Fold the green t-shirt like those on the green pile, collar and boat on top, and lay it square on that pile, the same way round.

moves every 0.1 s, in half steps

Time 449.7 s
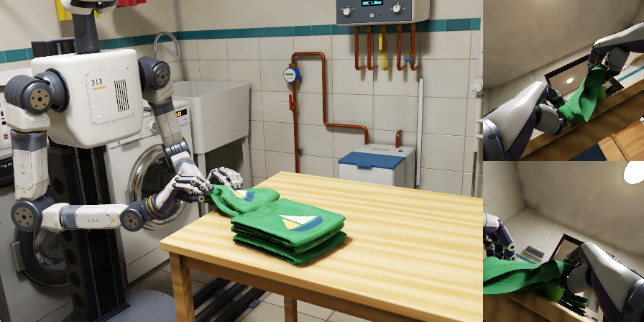C516 R471611572596518480517402496009t515533625i521556626m504557625r488558621l473554609e340626596 L484621598555524420487597520012t515467624i521441625m504440625r488446622l472444609e430620718

Rt500508499i500494500m500495500r500496500l500495500
Ri500493499m500495500r500495500l500495500
Rt500503499i500491498m500494500r500495500
Ri500495498m500493499r500495500
Rt500507498i499495498r500494500
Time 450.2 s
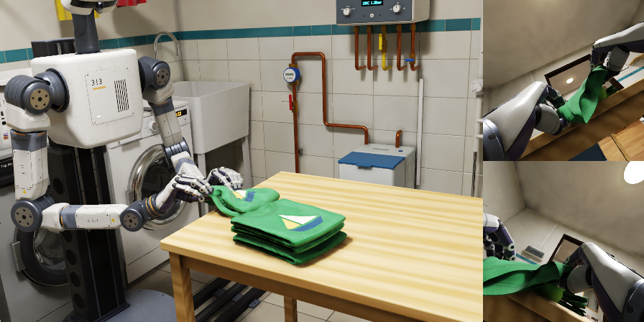C516 R471611572596518480517402496005t515530626i521551626m504551626r487550622l472549609e340626596 L484621598555524420487597520012t515467624i521441625m504440625r488446622l472444609e430620718

Rt501524493i499490496m500496497r500496500
Rt503537485i498484493m501493495
R499500501t505544479i497479490m501490494
Rt505543479
R497502503
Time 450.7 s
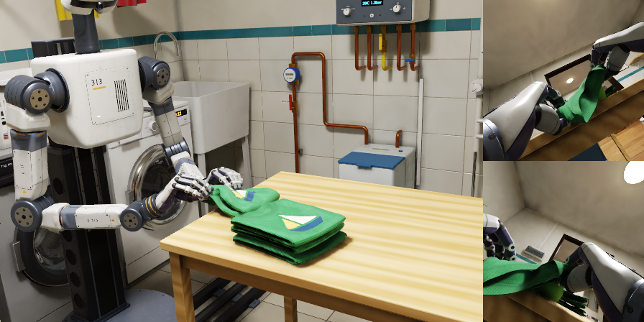C516 R471611572596518480517402496002t516534626i522551626m503551626r487547622l472549609e340626596 L484621598555524420487597520012t515467624i521441625m504440625r488446622l472444609e430620718

hold
R499504501
R500504500
R500506500
R500504500
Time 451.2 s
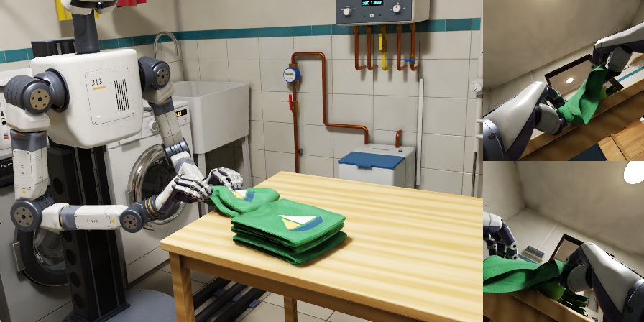C516 R470612572596518480517402496002t516534625i522551626m503551626r487547622l472549609e340626596 L484621598555524420487597520012t515467624i521441625m504440625r488446622l472444609e430620718

R500504500
R500504500
R500506500
R500506500
R500506500
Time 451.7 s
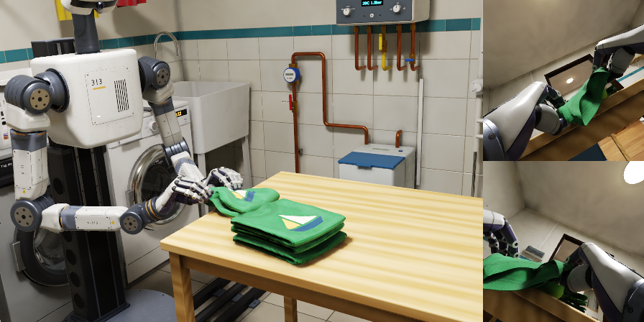C516 R470613572596518480517402496002t516534625i522551626m503551626r487547622l472549609e340626596 L484621598555524420487597520012t515467624i521441625m504440625r488446622l472444609e430620718

R501504499
R501504499
R500504500
R500506500
R500506500
